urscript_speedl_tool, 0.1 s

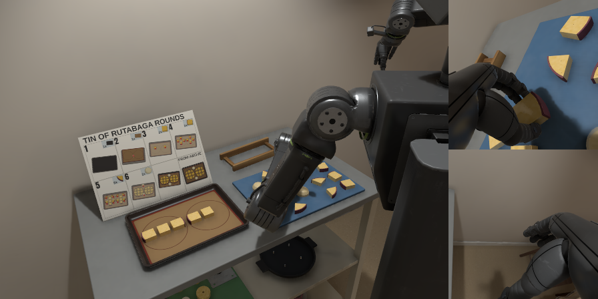R 494 352 1071, 0 100 0, 21 0 98, 81, tips 13 -10 103, 18 89 104, 3 90 105, -11 90 102, -24 88 86. L 204 723 1020, 0 100 0, -15 0 -99, 31, tips 13 -18 104, 20 -62 105, 6 -62 105, -8 -34 49, -18 -33 44. Base. Camera 781, -3 51 86, 100 6 0

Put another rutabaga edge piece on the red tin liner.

speedl(in_tool([0.000, 0.000, 0.000, 0.00, 0.00, 0.00]), a=5) # right
rq_move(0) # right
set_thumb([0.000, 0.000, 0.000]) # right
set_index([0.000, 0.000, 0.000]) # right
set_middle([0.000, 0.000, 0.000]) # right
set_ring([0.000, 0.000, 0.000]) # right
set_little([0.000, 0.000, 0.000]) # right
speedl(in_tool([-0.181, 0.114, -0.036, -0.04, 0.02, -0.55]), a=5) # left
rq_move(204) # left
set_thumb([0.000, 0.000, 0.000]) # left
set_index([0.000, 0.000, 0.000]) # left
set_middle([0.000, 0.000, 0.000]) # left
set_ring([0.000, 0.000, 0.000]) # left
set_little([-0.002, -0.011, -0.005]) # left
set_base([0.000, 0.000, 0.00])
